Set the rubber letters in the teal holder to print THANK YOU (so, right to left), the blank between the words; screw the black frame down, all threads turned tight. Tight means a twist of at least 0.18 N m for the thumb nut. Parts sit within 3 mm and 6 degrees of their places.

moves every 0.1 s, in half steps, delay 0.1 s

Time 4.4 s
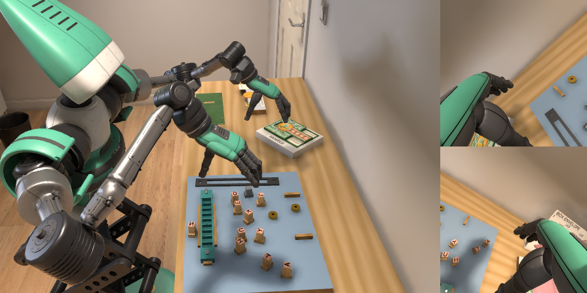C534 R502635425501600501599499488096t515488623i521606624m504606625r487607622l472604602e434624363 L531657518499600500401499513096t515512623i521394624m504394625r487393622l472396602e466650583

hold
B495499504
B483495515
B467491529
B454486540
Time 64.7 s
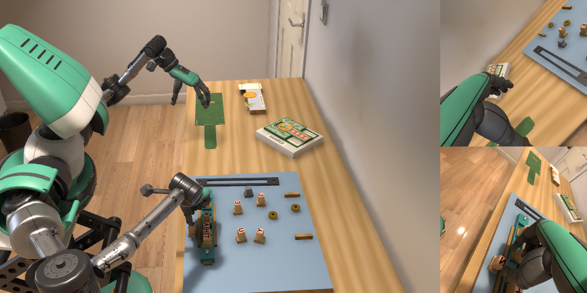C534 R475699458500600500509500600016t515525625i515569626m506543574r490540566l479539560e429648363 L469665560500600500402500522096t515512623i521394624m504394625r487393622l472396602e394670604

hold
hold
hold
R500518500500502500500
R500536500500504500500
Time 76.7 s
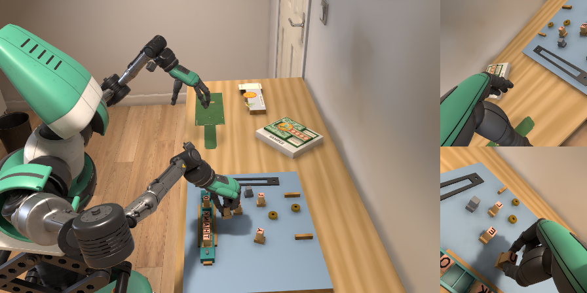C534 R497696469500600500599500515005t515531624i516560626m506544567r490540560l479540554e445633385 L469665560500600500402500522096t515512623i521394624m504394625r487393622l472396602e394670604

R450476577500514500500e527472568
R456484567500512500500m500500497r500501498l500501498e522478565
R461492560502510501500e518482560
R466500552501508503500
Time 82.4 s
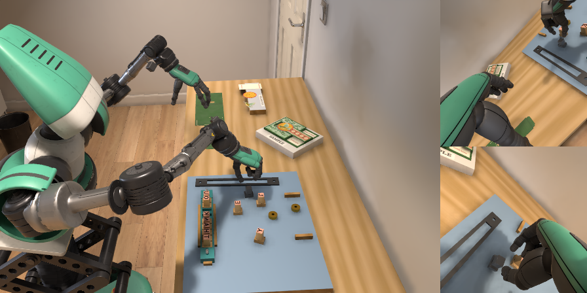C534 R518699498500600499599500516016t515525624i515569625m507544574r490540566l479539559e457638417 L469665560500600500402500522096t515512623i521394624m504394625r487393622l472396602e394670604

hold
hold
hold
R498520499
R498540499502498501500
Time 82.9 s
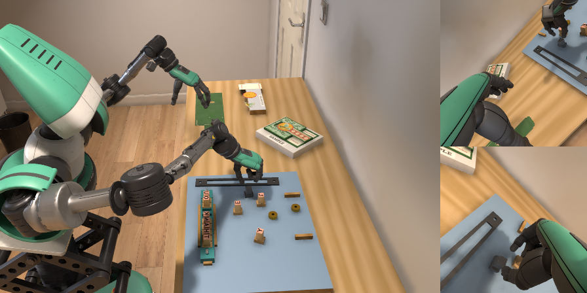C534 R518700498500600499599500516016t515525624i515569625m507544574r490540566l479539559e457638417 L469665560500600500402500522096t515512623i521394624m504394625r487393622l472396602e394670604

R500548500
R502536501
R499522502
hold
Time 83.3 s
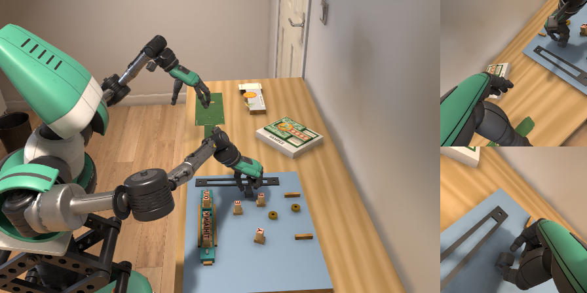C534 R518707498500600500599500517016t515525624i515569625m507544574r490540566l479539559e458643417 L469665560500600500402500522096t515512623i521394624m504394625r487393622l472396602e394670604

R498500499
hold
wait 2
Rt500503500i500498500
Rt500505500i500495500
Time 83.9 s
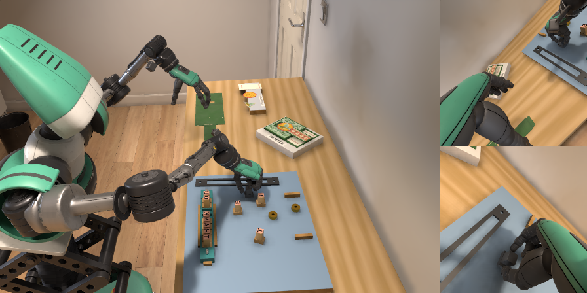C534 R518709498500600500599500517016t515525624i515568625m507544574r490540566l479539559e458643417 L469665560500600500402500522096t515512623i521394624m504394625r487393622l472396602e394670604

hold
Rt500504500i500495500
Rt500504500i500495500
Rt500504500i500495500
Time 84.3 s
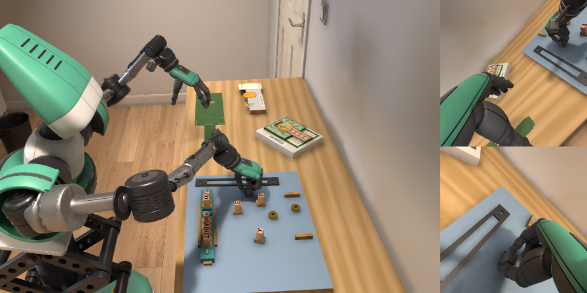C534 R518709498500600500599500517008t515531624i515563626m507544574r490540566l479539559e458643417 L469665560500600500402500522096t515512623i521394624m504394625r487393622l472396602e394670604

Rt499500500i500498500
Rt500504498i501495498m500500499r500500499
Rt501508497i502491497m500500497r500500497l500500498
Rt501511497i501491497
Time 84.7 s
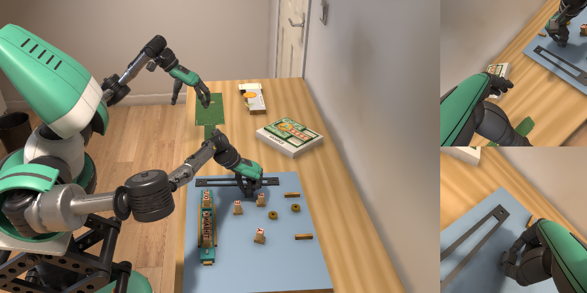C534 R518708498500600500599500517006t515531624i516561625m507544574r490540566l479539559e458643417 L469665560500600500402500522096t515512623i521394624m504394625r487393622l472396602e394670604

R498496499m500500497r500500497l501500497
R490480493m500500497r500500497
R478462483500502500500m500500497l501501498e491470477
R455452463500506500500m500500497r500500497l500500498e483458456
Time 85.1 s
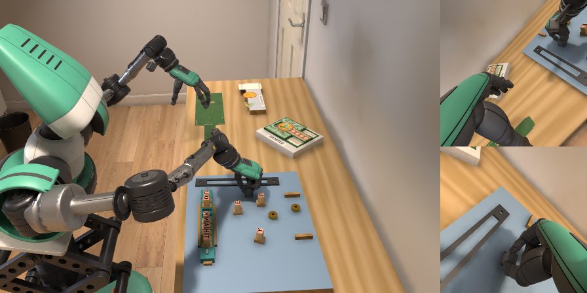C534 R517707497500600500599500517005t515532624i515561625m507544571r490540562l479539556e458642416 L469665560500600500402500522096t515512623i521394624m504394625r487393622l472396602e394670604

R432454446498508499500e476458434
R419460438500510500500m500500497r500501497l500500498e473464428
R417464436499510502500e467468426
R426474442499508502500m500500497r500501498l500501498e470476440
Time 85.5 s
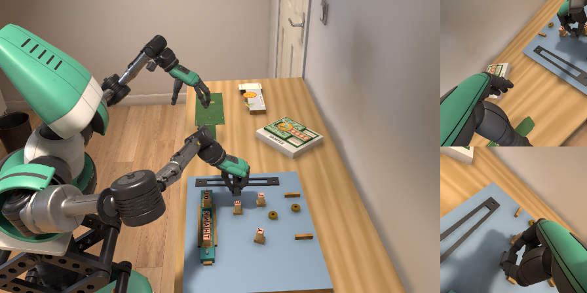C534 R506699488501600500599499512005t515532624i515561625m507544567r490540559l479540554e454634405 L469665560500600500402500522096t515512623i521394624m504394625r487393622l472396602e394670604

R436482448499506502500
R443488456499506502500m500500497r500501498l500501498
R446494458499506502500
R454494465499506502500
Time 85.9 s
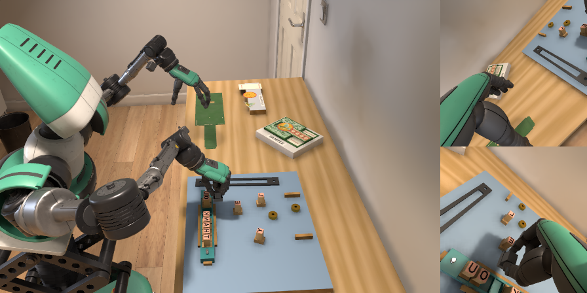C534 R491694476501600500600499506005t515532624i515561625m507544564r490541557l478541552e447631391 L469665560500600500402500522096t515512623i521394624m504394625r487393622l472396602e394670604

R464496472m500501499r500502499l500501500
R479498484499502502500
hold
hold
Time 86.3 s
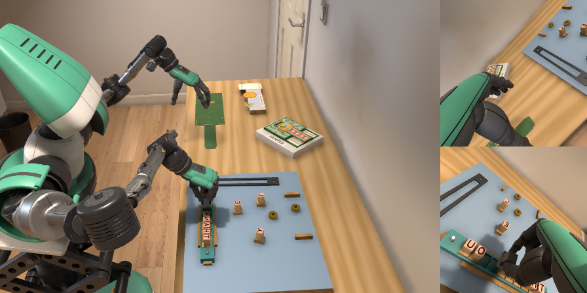C534 R485694471500600500600500504006t515532624i515561625m507545562r490543556l478542551e445631387 L469665560500600500402500522096t515512623i521394624m504394625r487393622l472396602e394670604

hold
hold
R500502500499504497500
R499508502498506496500e504492512
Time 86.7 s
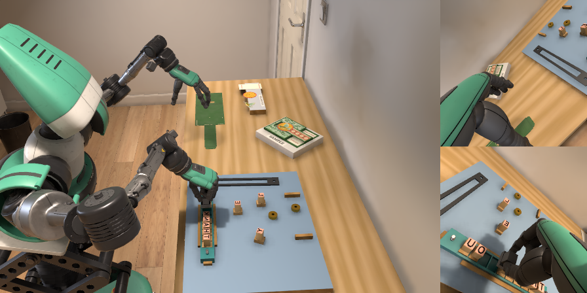C534 R485694471500600499600500503006t515532624i515561625m507545562r490543556l478542551e445631387 L469665560500600500402500522096t515512623i521394624m504394625r487393622l472396602e394670604

R499524502
R500536500
R500542500
R500536500
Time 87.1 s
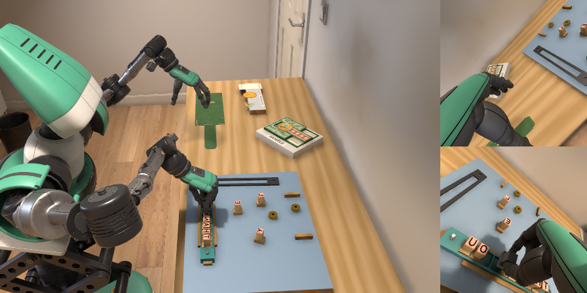C534 R485698472502600498600498501006t515532624i515561625m507545562r490543556l478542551e446631389 L469665560500600500402500522096t515512623i521394624m504394625r487393622l472396602e394670604

R498524499
hold
hold
hold
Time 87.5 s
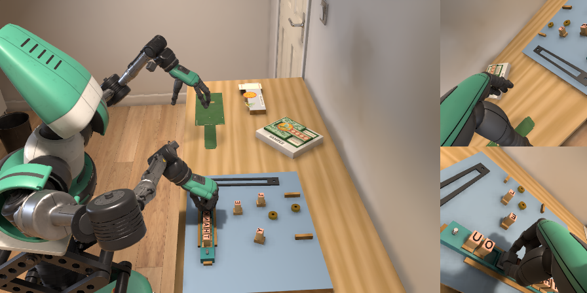C534 R485704471502600498600498501006t515532624i515561625m507545562r490543556l478542551e448634390 L469665560500600500402500522096t515512623i521394624m504394625r487393622l472396602e394670604

R500500500
R500504500499500497500
R500506500498500496500
R498508499
R500508500
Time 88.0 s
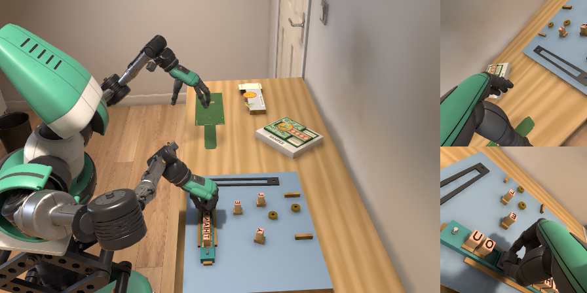C534 R485705471503600497600497501006t515532624i515561625m507545562r490543556l478542551e448634390 L469665560500600500402500522096t515512623i521394624m504394625r487393622l472396602e394670604

R500510500
R500510500
R500508500
R500508500e501498503
